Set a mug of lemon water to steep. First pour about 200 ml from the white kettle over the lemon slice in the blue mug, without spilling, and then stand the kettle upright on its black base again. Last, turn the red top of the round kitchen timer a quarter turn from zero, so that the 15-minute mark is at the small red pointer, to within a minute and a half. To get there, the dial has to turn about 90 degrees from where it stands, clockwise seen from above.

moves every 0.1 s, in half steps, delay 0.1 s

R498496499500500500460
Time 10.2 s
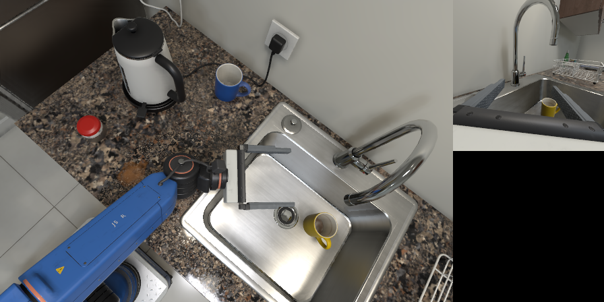C571 R558652281600507500499509400128

R495496502502500501460
R489494503504498500460
R479492509509496500500
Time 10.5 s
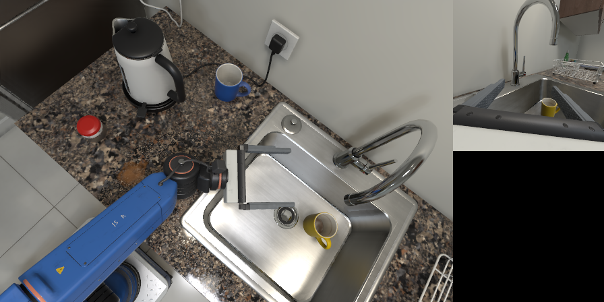C571 R558652281600507500499510400128

R470490513513494501460
R459490520519492504460
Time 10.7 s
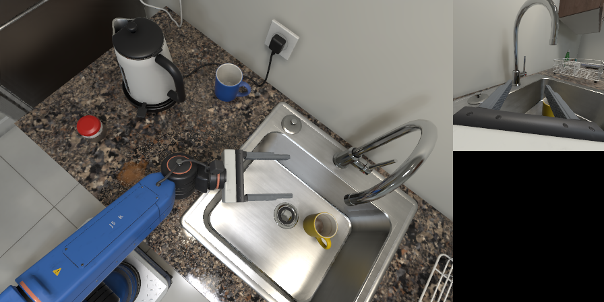C571 R557651282600507501500512401088

R450488527525490505460
R440488533529488505466
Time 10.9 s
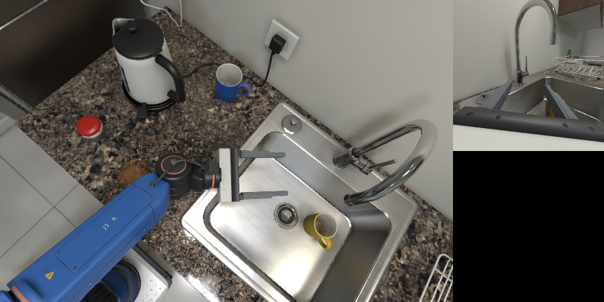C571 R553651284600508504503518402074

R434488536533486507500
R430488539535484508500
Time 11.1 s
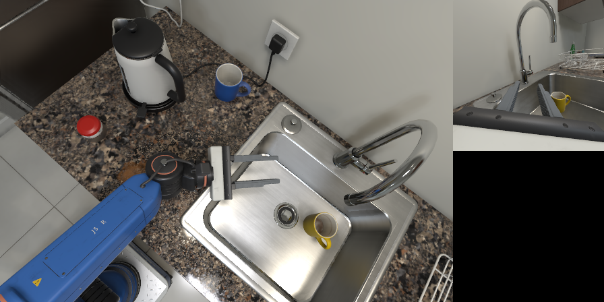C571 R547650287599509509506528404048

R429488540534484510500
R429488540534484510500
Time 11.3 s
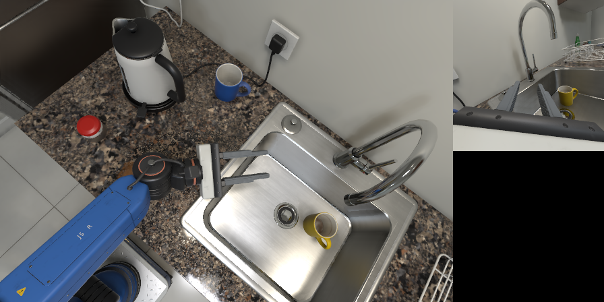C571 R540649291598511515510540409041

R427488539534484510500
R427488539533484511500
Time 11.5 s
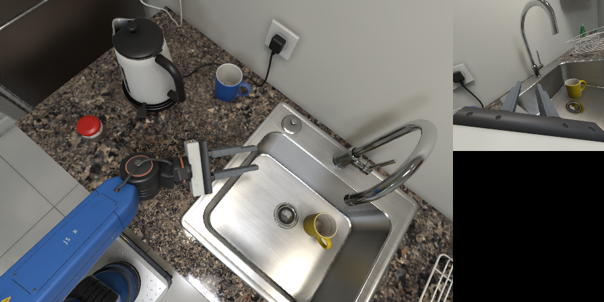C571 R533648295597512522513551415040

R429488540532484513500
R430486539532484513500
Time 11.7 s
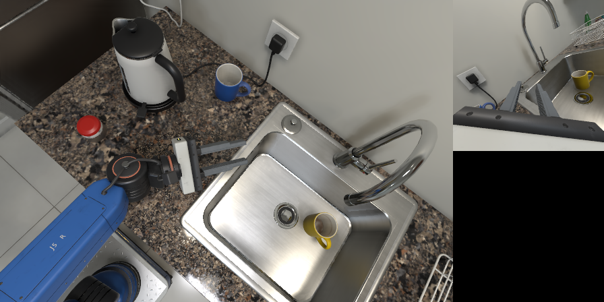C571 R526648299595513528515561422040

R427488539533484514500
R426488538533484514500
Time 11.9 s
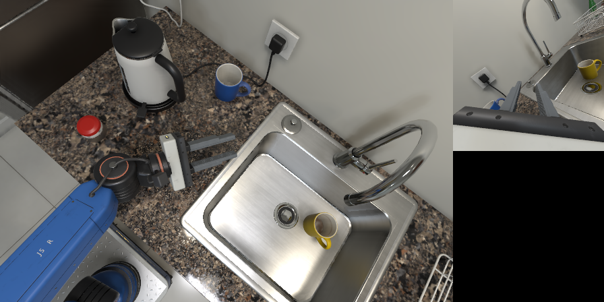C571 R519647303593514535516570430040

R426488541531482515500
R426488541530482517500
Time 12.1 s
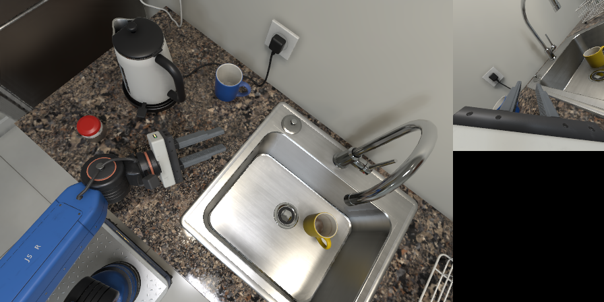C571 R512646306590514541515578440040

R425486540530482517500
R424488542529482518500
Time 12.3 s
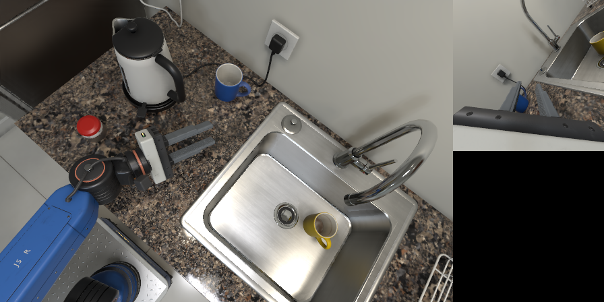C571 R504645311587514548514585449040

R425488543529482518500
R424486545528482520500
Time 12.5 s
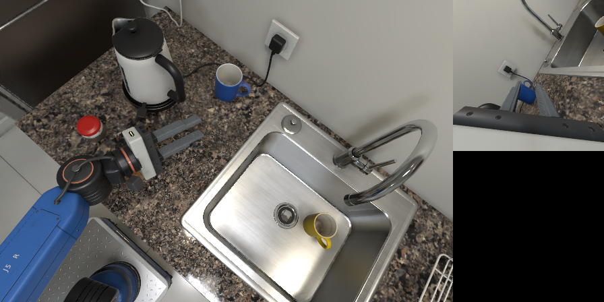C571 R497644315583514554511590459040

R424486545528480520500
R425486543525482521500
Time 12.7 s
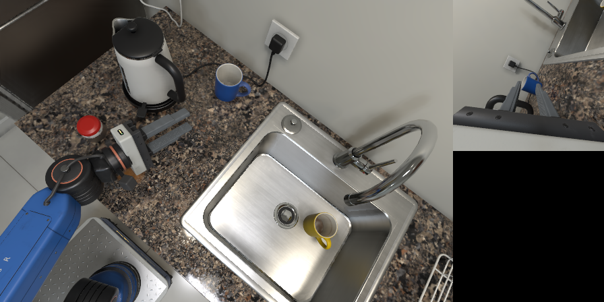C571 R489643319578514560507595468040

R431488541523482520500
R440490537518484517500
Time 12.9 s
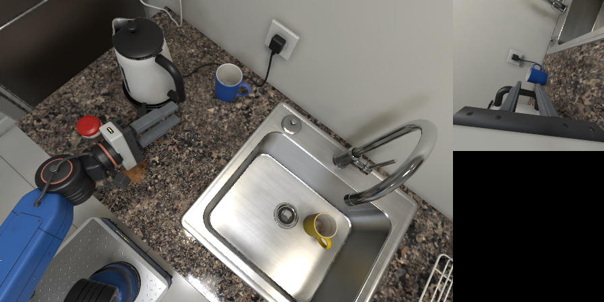C571 R482642323573514566502597477040

R451490530515488513500
R463490521510492510500
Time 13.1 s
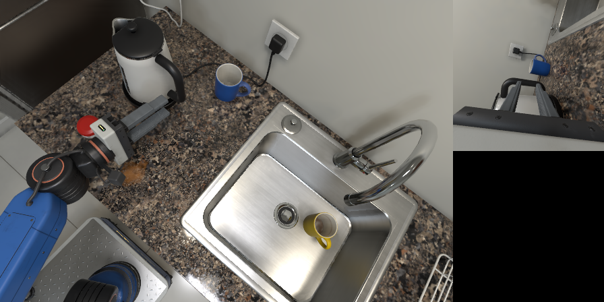C571 R476641327569514571496599484040

R476492514508494507500
R486494508504494505500
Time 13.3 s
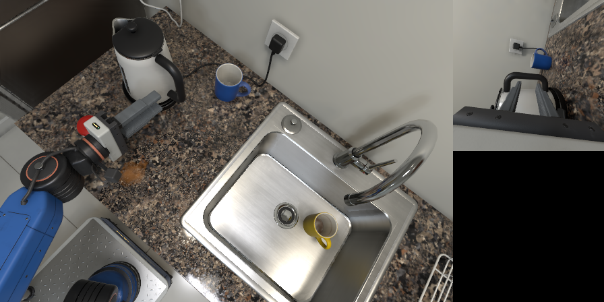C571 R472641329566514573493599488040

hold
R496496500
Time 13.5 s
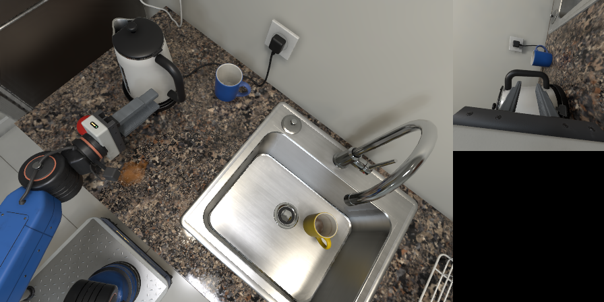C571 R470640331565514575491599489040

hold
hold
hold
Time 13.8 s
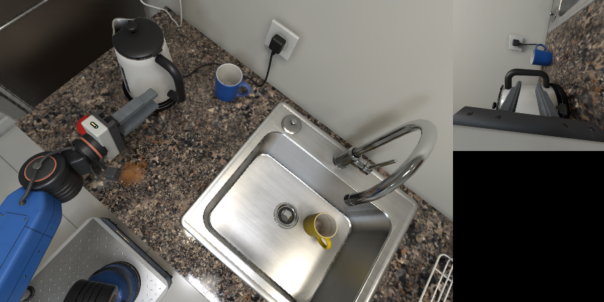C571 R470640331564514575491599489040

hold
R497494498
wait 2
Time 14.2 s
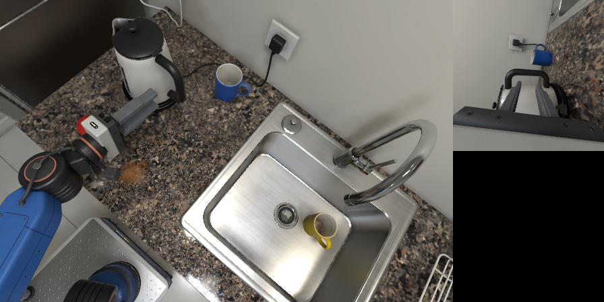C571 R470640330564514575491599489040

hold
R501498507
R506500517
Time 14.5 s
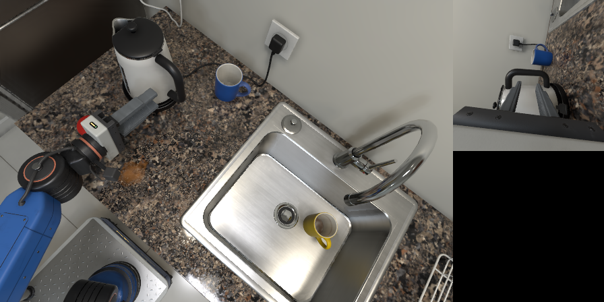C571 R470640330564514575491599489040

R515502531
R520506541
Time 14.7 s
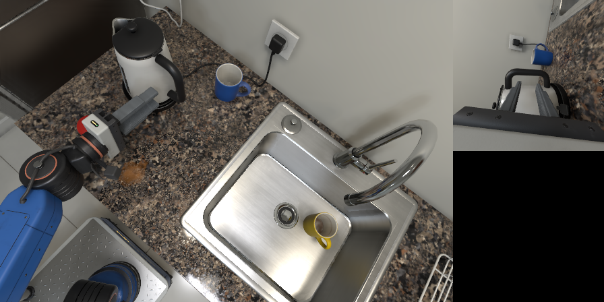C571 R471640332564514575491599489040

R527508550
R531508552
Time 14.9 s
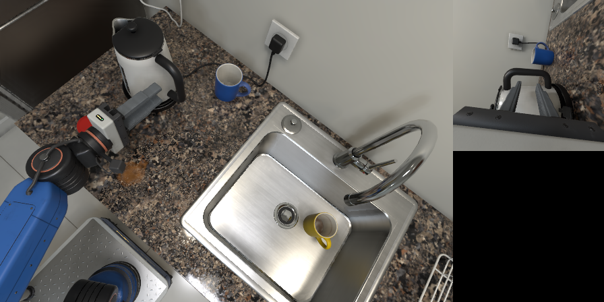C571 R473641336564514575491599489040

R531508547
R529506542
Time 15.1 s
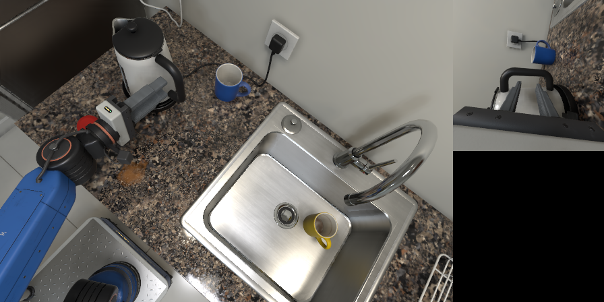C571 R476642342564514575491599489040

R525504533
R520502525
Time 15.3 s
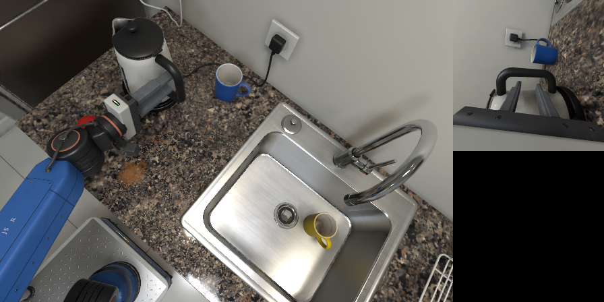C571 R479644346564514575491599489040

R514500517
R508500511
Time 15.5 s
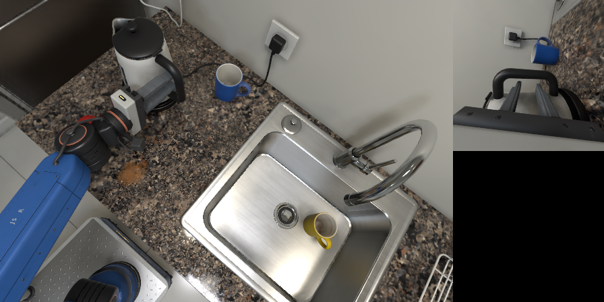C571 R482644349564514575491599489040

R504498505
hold
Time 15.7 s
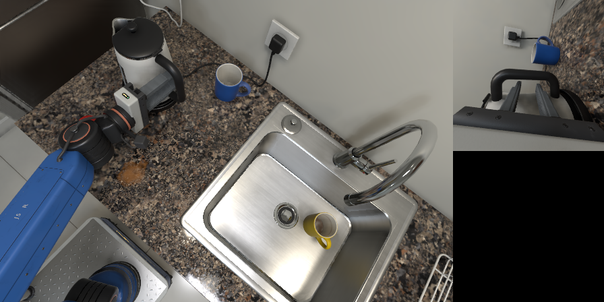C571 R483645350564514575491599489040

R498496499
hold
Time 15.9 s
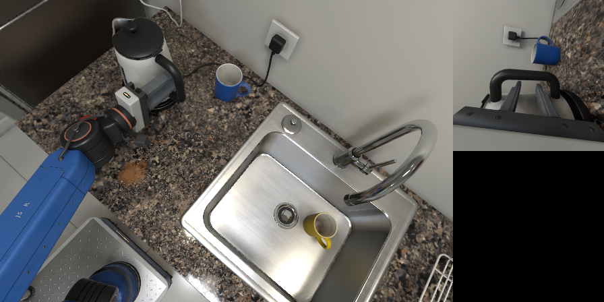C571 R483645351564514575491599489040

hold
R498494499500500500540
R498490499500500500540
R498488499500500500540
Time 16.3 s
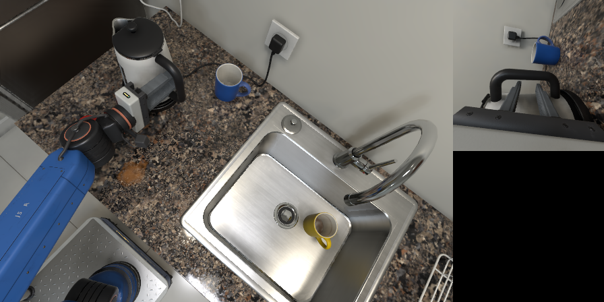C571 R483645351564514575491599489040

R498488499500500500540
R498488499501500498534
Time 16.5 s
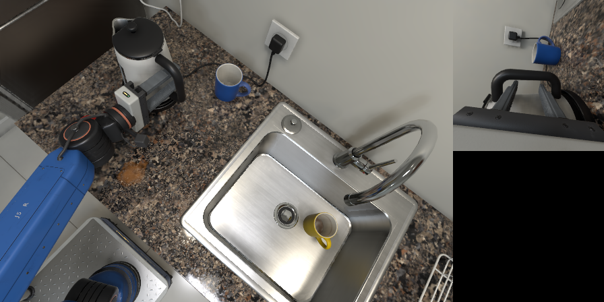C571 R483644351564514575491599489072

R498486499
R497484498
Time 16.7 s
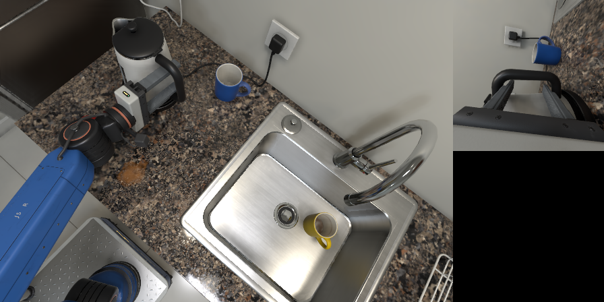C571 R483644351564514575491599489078

R497484498
R497476498
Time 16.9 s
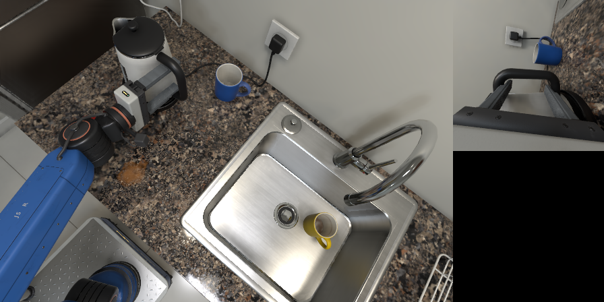C571 R483643351564514575492599489089

R498470499
R498462499
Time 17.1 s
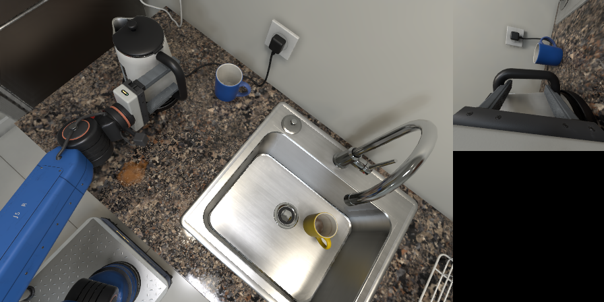C571 R483642351564514575492599488089

R497460498504500505500
R497462498
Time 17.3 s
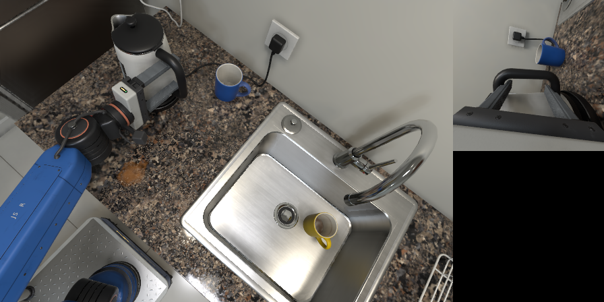C571 R483640351564514575493599487089

R497466498
hold
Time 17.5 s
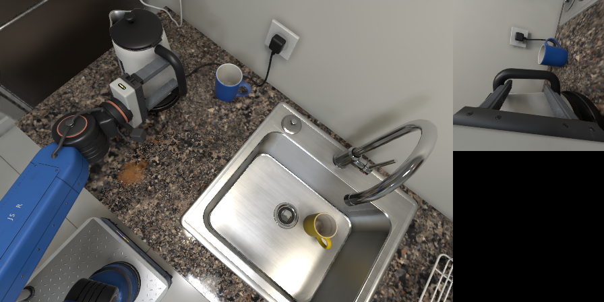C571 R483636351564515575493599487089

R497484498
hold
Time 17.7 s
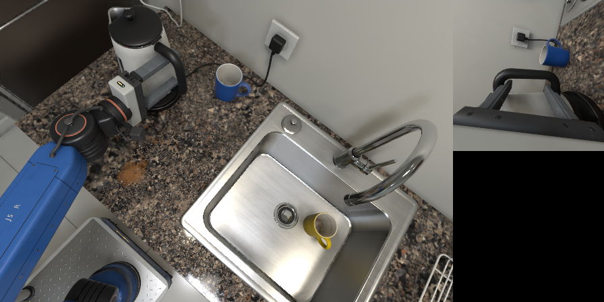C571 R483635351564515575493599487089

hold
hold
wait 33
